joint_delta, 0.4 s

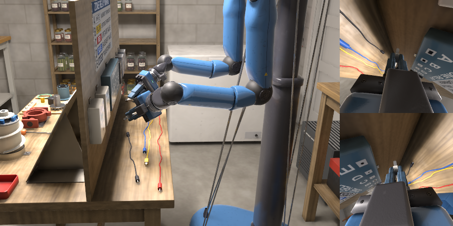R joints -12 -10 111 32 -52 55, 504 -33 134, 63 55 -55, -44 -32 -84, 12. L joints 15 -12 112 47 -67 36, 495 171 131, 66 -52 -55, 48 -27 83, 12. Torso joints 772. Base. Camera 383 1402 601, -2 -94 -35, -100 2 1

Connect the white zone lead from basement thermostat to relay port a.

R430527430693611338488 L664571389725343280489 B500500500
